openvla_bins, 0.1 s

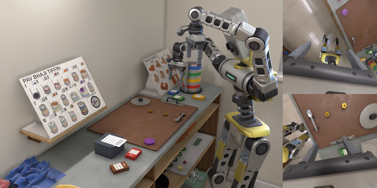R 222 -97 2061, -8 96 29, -80 -23 55, 74. L 249 -170 1505, 0 92 38, -26 -37 89, 110. Base. Camera 928, 0 -92 -38

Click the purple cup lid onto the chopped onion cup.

121 139 115 128 128 128 171 128 128 128 128 128 128 255 128 128 128
